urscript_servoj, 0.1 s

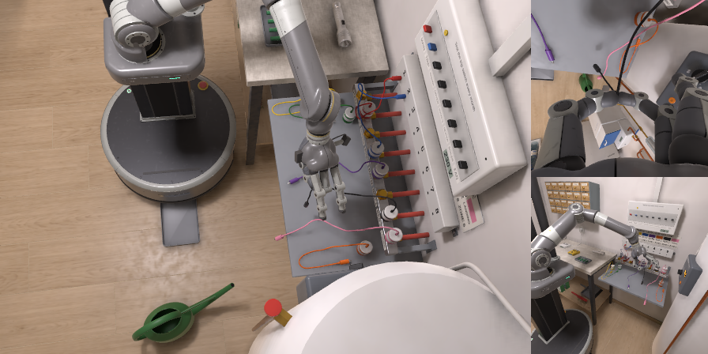R joints -97 56 -72 93 32 50 -11, 562 462 222, 52 1 -85, 81 31 50, 0, tips 0 -13 158, 30 94 176, 0 7 160, -30 95 176. Torso joints 737. Base. Camera 955 190 1597, -30 9 -95, 11 99 6
servoj([-1.6991, 0.9732, -1.2565, 1.6308, 0.5577, 0.8699, -0.1884])
rq_move(255)
set_thumb([0.000, -0.013, 0.158])
set_index([0.030, 0.094, 0.176])
set_middle([0.000, 0.007, 0.160])
set_ring([-0.030, 0.095, 0.176])
set_torso([0.737])
set_base([0.000, 0.000, 0.0000])

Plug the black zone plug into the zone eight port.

set_thumb([0.000, -0.007, 0.155])
set_index([0.030, 0.094, 0.177])
set_middle([0.000, -0.004, 0.154])
set_ring([-0.030, 0.094, 0.176])
